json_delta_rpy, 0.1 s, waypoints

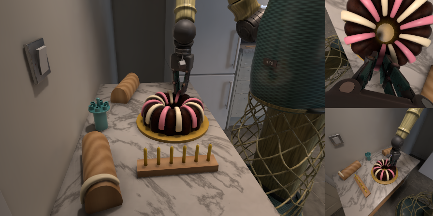R 525 -162 120, 1 -1 -100, 62 -79 1, 18. Base. Camera 1012 528 462, -45 -77 -46, -87 49 2

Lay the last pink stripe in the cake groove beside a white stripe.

{"arm": {"position": {"x": 0.9, "y": 0.4, "z": -3.2}, "rotation": {"roll": -0.3, "pitch": 0.0, "yaw": -0.6}, "grip": 0.12}, "base": {"forward": -0.3, "left": 0.0, "turn_left": 0.0}}
